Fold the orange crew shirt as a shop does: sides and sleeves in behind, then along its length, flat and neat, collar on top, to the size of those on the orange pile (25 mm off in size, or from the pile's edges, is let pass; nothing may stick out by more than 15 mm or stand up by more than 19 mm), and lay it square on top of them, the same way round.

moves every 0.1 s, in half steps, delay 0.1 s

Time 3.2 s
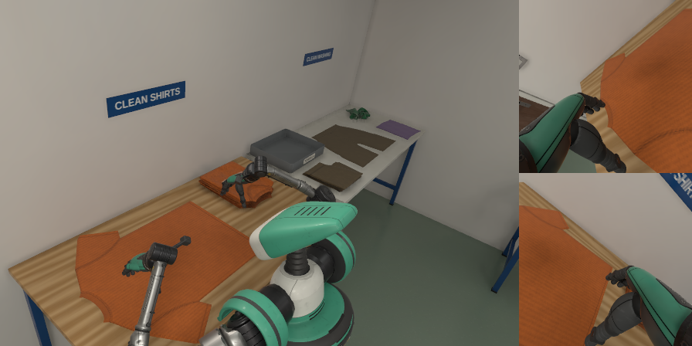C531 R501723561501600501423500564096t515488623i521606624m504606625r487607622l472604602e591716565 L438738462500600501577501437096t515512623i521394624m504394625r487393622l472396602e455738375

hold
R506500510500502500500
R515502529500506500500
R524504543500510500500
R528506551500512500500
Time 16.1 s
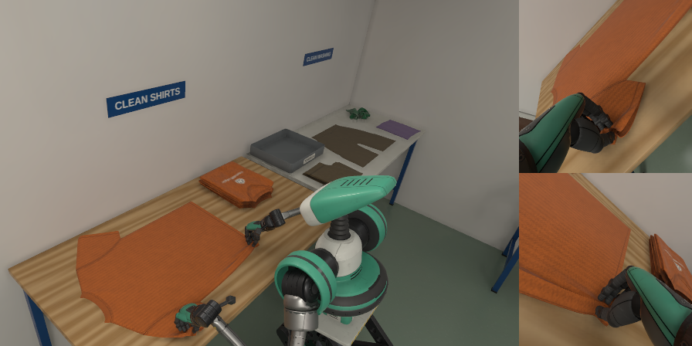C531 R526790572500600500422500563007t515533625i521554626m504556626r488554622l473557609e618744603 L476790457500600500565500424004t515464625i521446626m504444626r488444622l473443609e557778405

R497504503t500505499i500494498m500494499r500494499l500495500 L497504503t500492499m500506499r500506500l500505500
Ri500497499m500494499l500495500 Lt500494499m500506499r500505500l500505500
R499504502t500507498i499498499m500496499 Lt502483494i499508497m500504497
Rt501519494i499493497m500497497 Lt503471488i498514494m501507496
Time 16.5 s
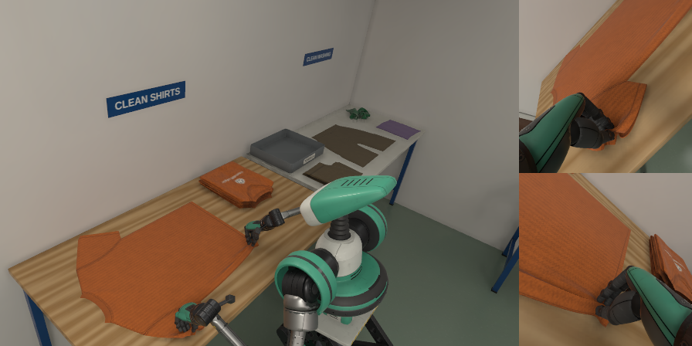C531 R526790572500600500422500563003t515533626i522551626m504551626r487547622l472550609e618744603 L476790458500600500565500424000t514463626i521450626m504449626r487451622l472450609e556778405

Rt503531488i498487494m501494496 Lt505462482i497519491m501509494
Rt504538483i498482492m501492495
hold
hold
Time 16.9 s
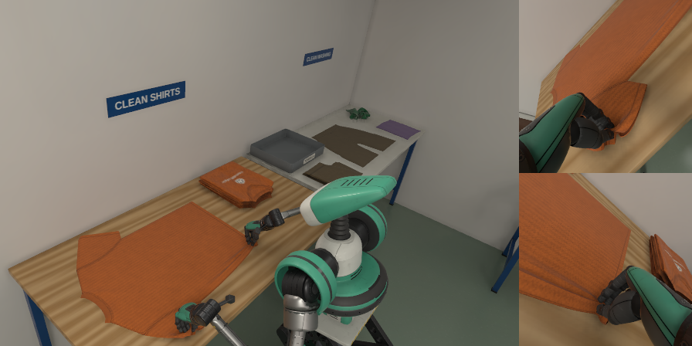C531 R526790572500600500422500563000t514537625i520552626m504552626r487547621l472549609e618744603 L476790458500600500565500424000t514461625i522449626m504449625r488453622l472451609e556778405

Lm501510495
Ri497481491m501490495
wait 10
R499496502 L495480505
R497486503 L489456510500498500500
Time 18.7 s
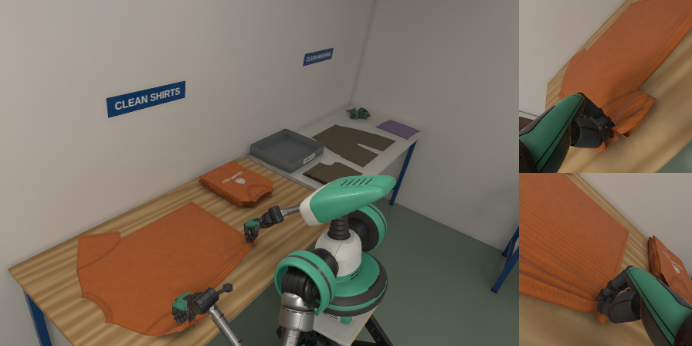C531 R525786573500600500423500563000t515539625i523551626m505552626r487547621l472549609e617743603 L472778460500600500567500426000t515460625i523449626m504449626r488453622l472451609e547776404

R493484504 L477450519500496500500
R492484506 L474452520
R492486506 L474452522500496500500
R492486506 L472454522500496500500
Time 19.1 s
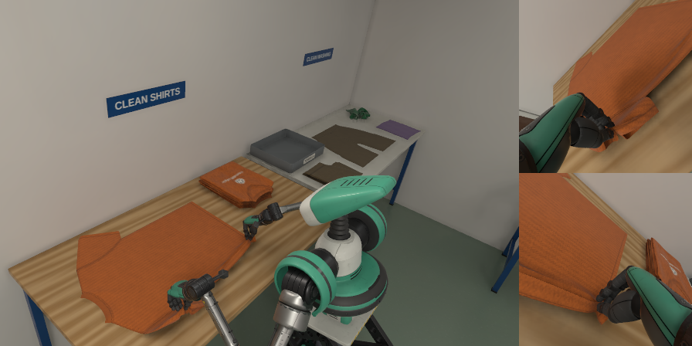C531 R523783574500600500423500563000t515539625i523551626m505552626r487547621l472549609e616741604 L467768464500600500568500427000t515460625i523449626m504449626r488453622l472451609e535772404

R492486508 L471458524
R492486508 L469462525500496500500
R492488508 L468464527
R490490508 L466466528500496500500
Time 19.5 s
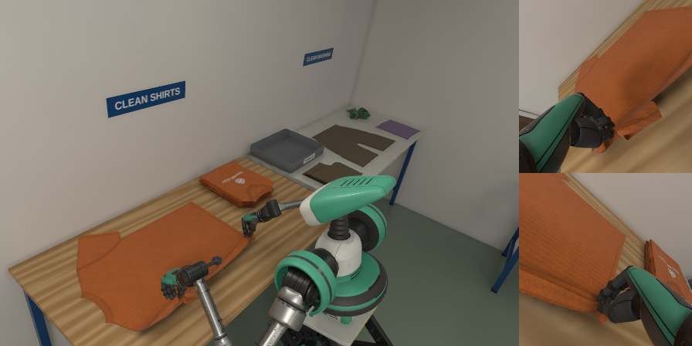C531 R521781576500600500423500563000t515539625i523551626m505552626r487547621l472549609e615740604 L461760469501600500570499429000t515460625i523449626m504449626r488453622l472451609e523765405

R489490510 L463470530
R489490510 L463472530501496502500
R489492510 L463476530501496502500
R490492508 L461478529502496501500
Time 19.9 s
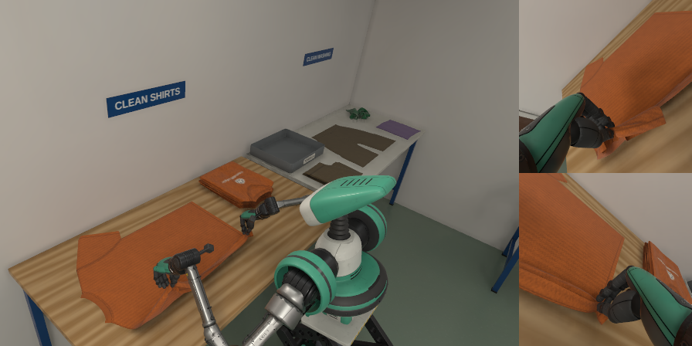C531 R519779578500600500423500563000t515539625i523551626m505552626r487547621l472549609e613739604 L454754475500600500572500430000t515460625i523449626m504449626r488453622l472451609e513756405

R490494508 L459482529500496500500
R489494510 L462486527502496501500
L477492519
hold
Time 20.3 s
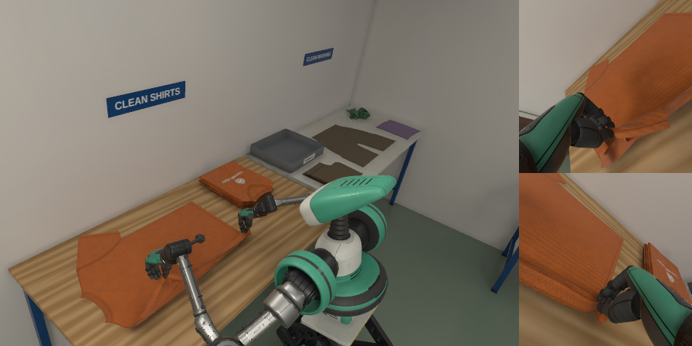C531 R517778580500600500423500563000t515539625i523551626m505552626r487547621l472549609e612739603 L446751481501600500573499432000t515460625i523449626m504449626r488453622l472451609e506747407

hold
L500498500499500502500
R500500500 L500498500
hold
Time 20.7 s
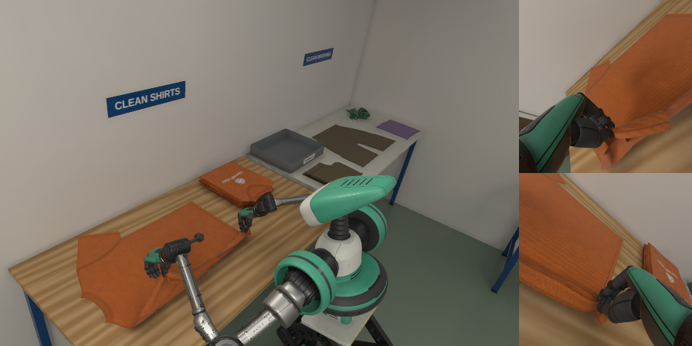C531 R517777579500600500423500563000t515539625i523551626m505552626r487547621l472549609e612739603 L445750482500600500573500432000t515460625i523449626m504449626r488453622l472451609e505747408

hold
hold
L502500501
hold
hold
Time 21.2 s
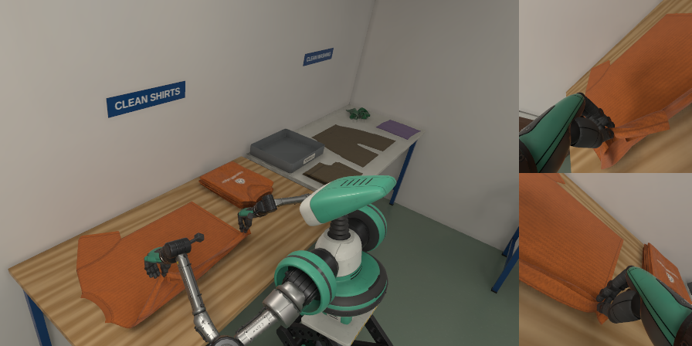C531 R517778580500600500423500563000t515539625i523551626m505552626r487547621l472549609e612739603 L446751482500600500573500432000t515460625i523449626m504449626r488453622l472451609e505747408

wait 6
R497498503498500499500 L485496511500498500500
R492496508497500497500 L470494521499496498500
R487496511495500495500 L461496529499496498500
R487498511494500492500 L461500531499496498500
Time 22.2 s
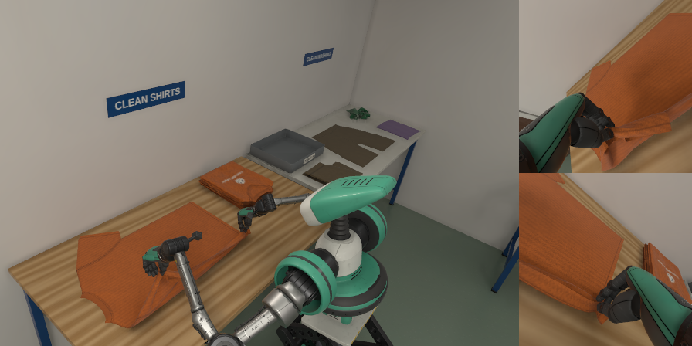C531 R516777580501600499423501563000t515539625i523551626m505552626r487547621l472549609e611738603 L443750484501600500574499433000t515460625i523449626m504449626r488453622l472452609e503745409

R487498509492500492500 L461502529499496498500
R487498509490500489500 L459504529499496498500
R487498511489500487500 L461508529499496498500
R487500511488500484500 L461510529497496497500
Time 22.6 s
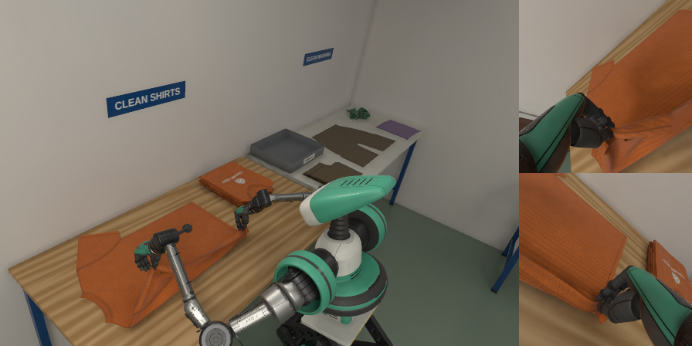C531 R513777582507600494423509563000t515539625i523551626m505552626r487547621l472549609e608738603 L435750490503600498575496435000t514460625i523449626m504449626r488453622l472452609e497744418

R487502511486500484500 L464512528497496497500
R487502509486500484500 L464516528497498497500
R487502509486500484500 L464520528495496497500
R487504509486500482500 L464520528495496497500
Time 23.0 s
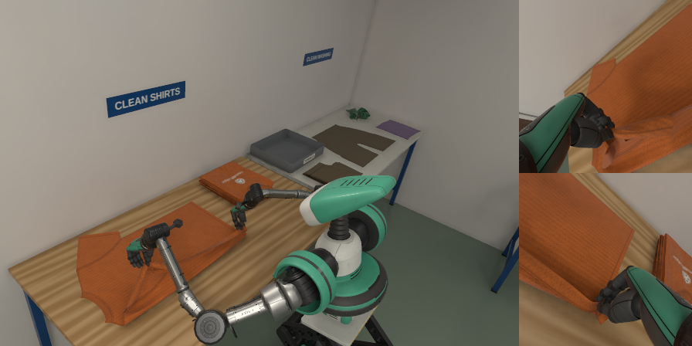C531 R511778584519597485425524562000t515539625i523551626m505552626r487547621l472549609e602736601 L428753496506600496577492436000t514460625i523449626m504449626r488453622l472452609e493744428

R487506509484498481500 L466524526495496497500
R489506510484498481500 L467526524497496495500
R489506510484500483500 L469530525497496495500
R489506510486500484500 L469530523495496497500
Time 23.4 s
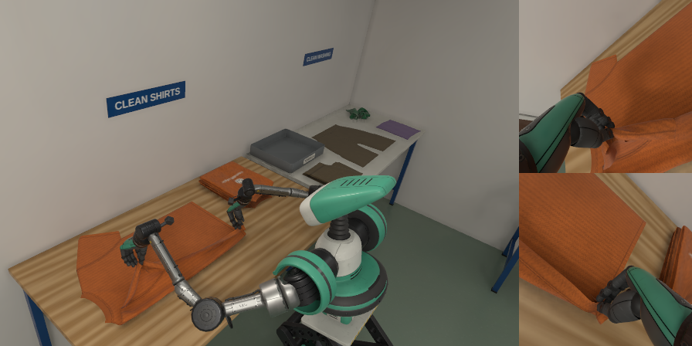C531 R509779586531592475429540558000t515539625i523551626m505552626r487547621l472549609e595735598 L421758502510599492578487438000t514460625i523449626m504449626r488453622l472452609e490743438

R489508510486500484500 L471534524495498497500
R490510508488500484500 L472534522497498497500
R490510508489500487500 L472538520497496497500
R490510506491500487500 L475538518496496499500
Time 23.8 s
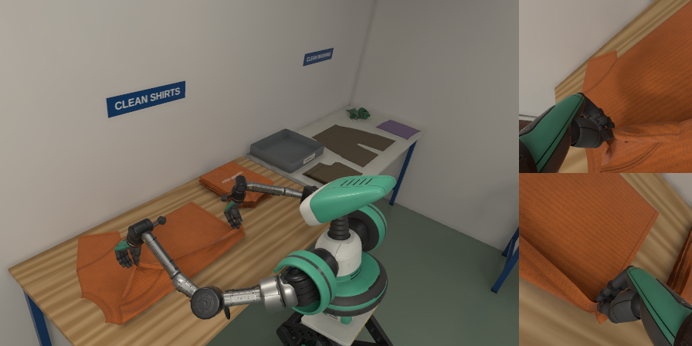C531 R507780587542584466435554553000t515539625i523551626m505552626r487547621l472549609e588734594 L415765507514598489578482440000t514460625i523449626m504449626r488453622l472452609e489741447

R492510506492500490500 L477540519496496499500
R495510505494500492500 L479542517
R495510505495500495500 L480544513498496499500
R495510505497500495500 L482542512
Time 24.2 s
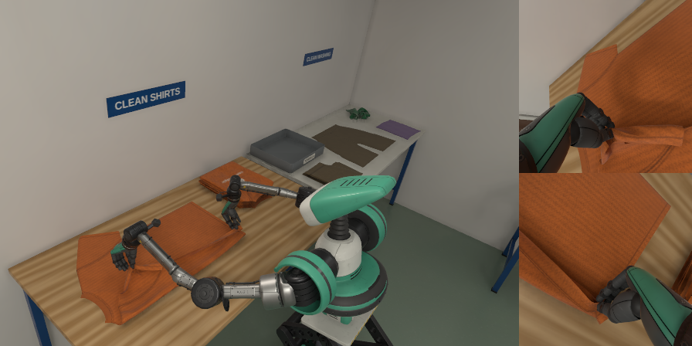C531 R506782588548578461439562550000t515539625i523551626m505552626r487547621l472549609e583733590 L410773510516598487579479443000t514460625i523449626m504449626r488453622l472452609e489739455

R497506503 L490526508
L497510503
hold
hold
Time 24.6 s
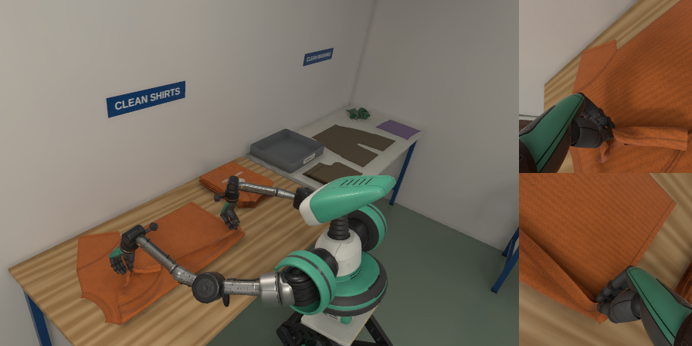C531 R505784589550577460441564549000t515539625i523551626m505552626r487547621l472549609e580733588 L408779512517598487580479444000t514460625i523449626m504449626r488453622l472452609e489739459

hold
R500502500 L498506501501498502500
L495512505503498503500
R502502499 L492518506505498505500
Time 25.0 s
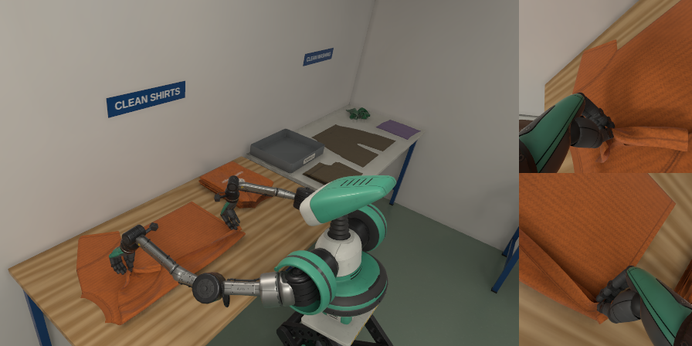C531 R505784589550577460441564549000t515539625i523551626m505552626r487547621l472549609e580733588 L408779512516598487580480444000t514460625i523449626m504449626r488453622l472452609e489739459

L492518506507498506500
R502502499498500499500 L493518504507498506500
L493514504
L495508503501500502500
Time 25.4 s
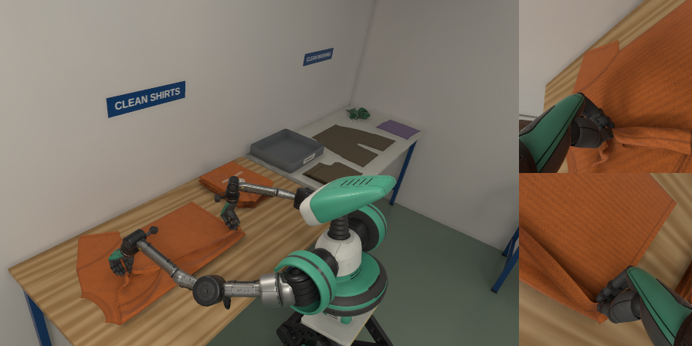C531 R505784589550577460441564549000t515539625i523551626m505552626r487547621l472549609e581733588 L406783514513599491582485444000t514460625i523449626m504449626r488453622l472452609e490742458

hold
hold
hold
L500500500
hold
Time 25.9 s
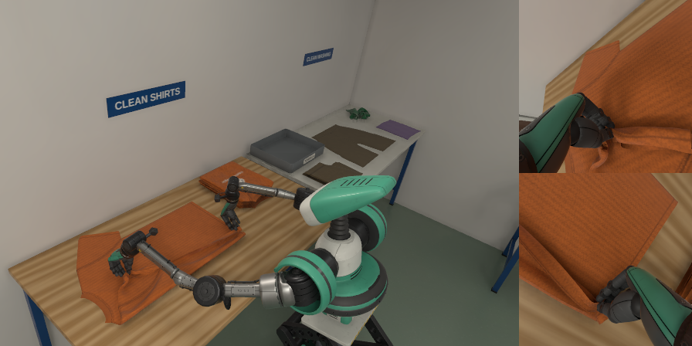C531 R505784589550577459441564548000t515539625i523551626m505552626r487547621l472549609e581733588 L405784514512599492582486444000t514460625i523449626m504449626r488453622l472452609e490742458

hold
hold
hold
R502498501
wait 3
R502498501502500501500t503529486i496485493m499493496r500503501l500503500 L500498500502500501500t504470486i497516493m501507496r500498500l499497500
R499498502501500502500t501510495i498500499m499505499r499511501l498511501 L498498501501500502500t502489495i498500499m500494499r499490501l498489501
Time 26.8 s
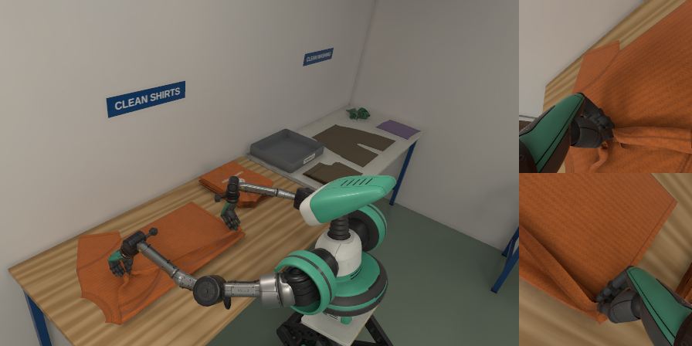C531 R505784589550577459441564548000t515539625i523551626m505552626r487547621l472549609e581733588 L405785514512599492582486444000t514460625i523449626m504449626r488453622l472452609e490742459

R499498502503500503500t501487500i500519501m499514500r499522502l499522501 L498498501503500503500t502514499i500483500m500484500r499479502l499477501
R498496501503500503500t501477501i501518500m500517500r499523501l500521500 L497498503503500505500t503522500i503478500m500482500r500479500l501477500
R497496503503500503500t501475501i500517499m500514500r501514499 L495498503503500505500t502525500i502479499m500486500r501481499
R495494503503500505500t500488500i500510499m500511500r501508498l501509499 L495498503503500505500t500513500i501489499m500490500r501490498l502492499
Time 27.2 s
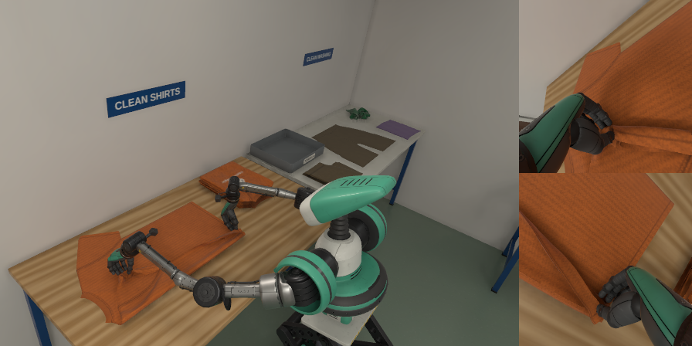C531 R505784589548578461440562550020t515530625i521566627m504564625r486567623l471568610e582733589 L405784515510599494582489444020t515470624i520435626m504435626r487434623l471431610e490743458

R495494503503500505500i500504499r501505499l501506499 L495498505503500505500t500503500i500497500
R495494503503500505500t500501500 L495498505503500505500
R497496503505500505500 L495496505503500505500
R497496503505500505500 L497498505503500505500
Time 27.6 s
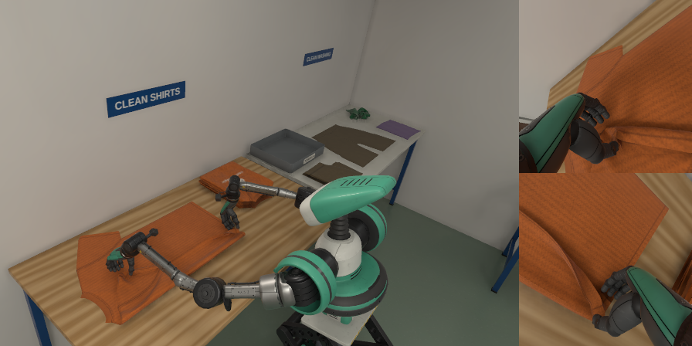C531 R504783590546580462438560551042t515518625i521575625m504575625r488575622l472577609e582733589 L403784516506600496582492444042t515482625i521424626m504425626r488424621l473423609e490743458

R497496503505500505500 L497498505505500505500
R495494503 L495498505505500505500
R495496503503500503500 L495498503
R495496503503500503500 L497498503501500502500
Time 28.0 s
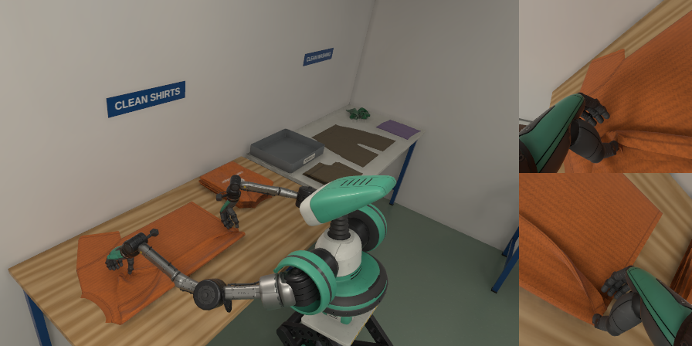C531 R503782591543583465436556553042t515518625i521575625m504575625r488576622l472578609e583733590 L402784517503600498583497444042t515482625i521425626m504425626r488424621l473423609e490744457

R497496503503500505500 L497498503503500505500
L498498501
L498498499
hold
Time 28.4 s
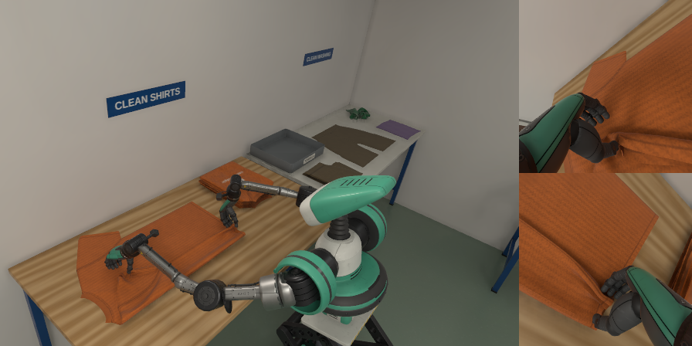C531 R502782591541585466434553553042t515518625i521575625m504575625r488576622l472578609e584733591 L401784517500600500583500444042t515482625i521425626m504425626r488424621l473423609e490745456

hold
hold
R500498500502500501500
R497498503503500503500 L499500502503502505500
R492496508505500505500 L498502506506502508500
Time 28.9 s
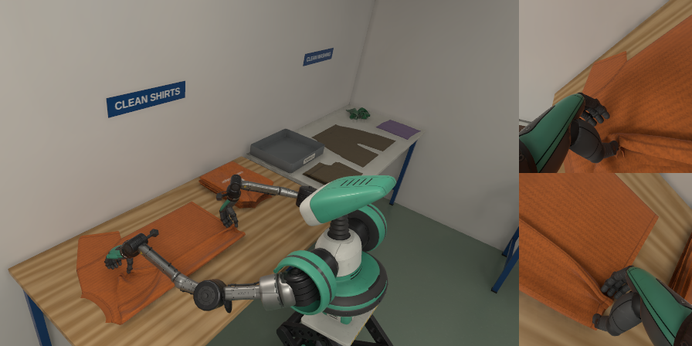C531 R502782591541585466434553554042t515518625i521575625m504575625r488576622l472578609e584733591 L401783518500600500583500444042t515482625i521425626m504425626r488424621l473423609e490745457

R489496512506500508500 L498502506508504510500
R489494512506500508500 L498502508508504510500
R489494512506500508500 L496502507509504513500
R487494511508500508500 L496502509509504513500
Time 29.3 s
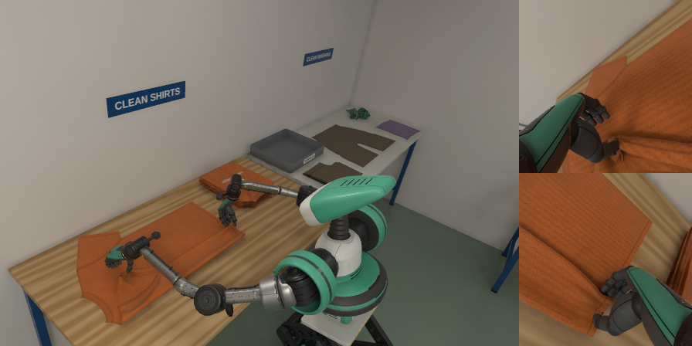C531 R500781593537588470432548555042t515518625i521575625m504575625r488576622l472578609e584732591 L400784519494600505581508442042t515482625i521425626m504425626r488424621l473423609e491748454

R486492513510500511500 L493502511509504513500
R486490513510500511500 L493500513509504513500
R488490513509502513500 L492500516509504513500
R487488511509500513500 L491500518509502513500
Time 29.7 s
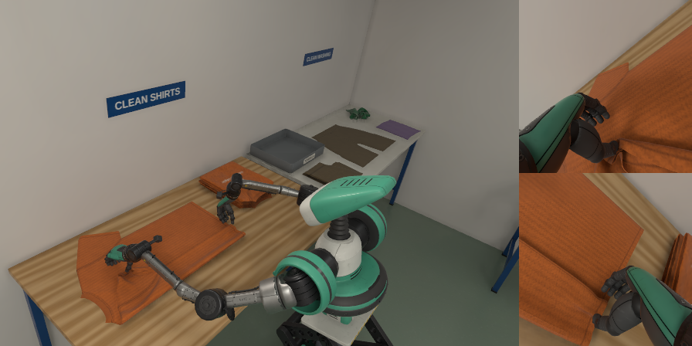C531 R497780596531592475429540558042t515518625i521575625m504575625r488576622l472578609e585732592 L399784521485598511578518441042t515482625i521425626m504425626r488424621l473423609e493751452

R489488512511500513500 L488500524509502513500
R489484512511500513500 L485498525509502513500
R489482512511502513500 L482498528510504511500
R489478512511500513500 L484496529510502511500
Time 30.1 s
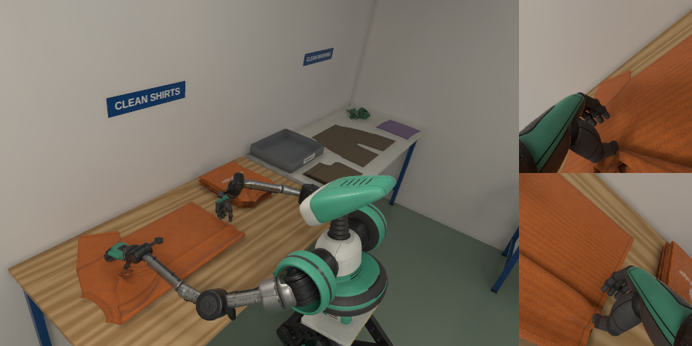C531 R494778599523596482426529560042t515518625i521575625m504575625r488576622l472578609e587731593 L396785526477596517575529441042t515482625i521425626m504425626r488424621l473423609e493752454

R491478510511500513500 L485496525508502508500
R494476509511500513500 L488496524506502508500
R492476506511500513500 L489494518
R494476507510500511500 L492494514
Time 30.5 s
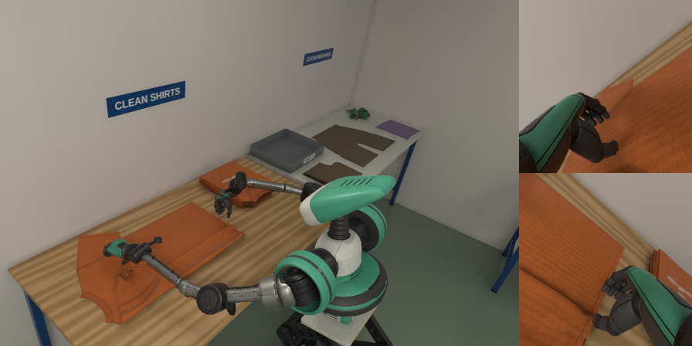C531 R492774601514598489424517562042t515518625i521575625m504575625r488576622l472578609e589730595 L392784532472593523572536441042t515481625i521425626m504425626r488424621l473423609e493750459

R494476507508500510500 L491486510
R495476505508500510500 L494480509
R497478505508500508500 L496472507
R499480504506500508500 L497470505
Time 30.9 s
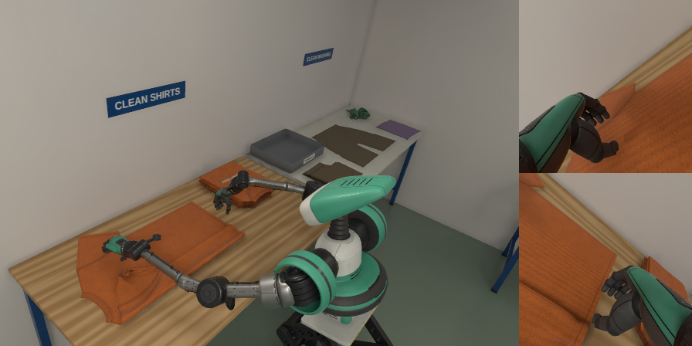C531 R490769603506600495423508563042t515518625i521575625m504575625r488576622l472578609e591729597 L391781534472593524572537441042t515481625i521425626m504425626r488424621l473423609e492747463

R499482502506500508500 L497470505
R499484502504500507500 L497474503
R499490502503500503500 L499484502
R500494500 L500492500
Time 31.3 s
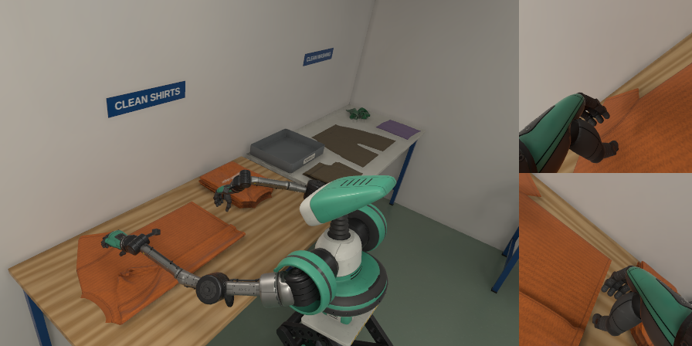C531 R489765604500600499422501563042t515518625i521575625m504575625r488576622l472578609e593729598 L390776536471593524572537441042t515482625i521425626m504425626r488424621l473423609e492745464

hold
hold
hold
L508494492499502498500
